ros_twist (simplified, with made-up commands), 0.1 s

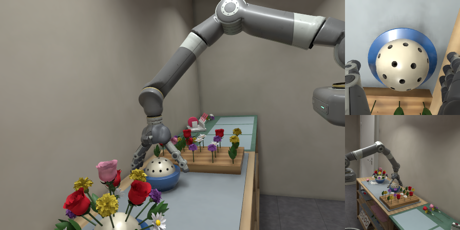R 699 37 82, -1 0 -100, 100 0 -1, 152, tips 0 -103 169, 30 101 172, 0 101 172, -30 101 172. Base. Camera 321 837 426, 35 -92 -16, -94 -34 -9

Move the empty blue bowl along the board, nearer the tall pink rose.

twist: {linear: {x: 0.001, y: 0.000, z: -0.065}, angular: {x: 0.00, y: 0.00, z: 0.00}}
gripper: {position: 0.152}
thumb: {thumb_x: 0.000, thumb_y: 0.000, thumb_z: 0.000}
index: {index_x: 0.000, index_y: 0.000, index_z: 0.000}
middle: {middle_x: 0.000, middle_y: 0.000, middle_z: 0.000}
ring: {ring_x: 0.000, ring_y: 0.000, ring_z: 0.000}
cmd_vel: {linear: {x: 0.000, y: 0.000}, angular: {z: 0.00}}
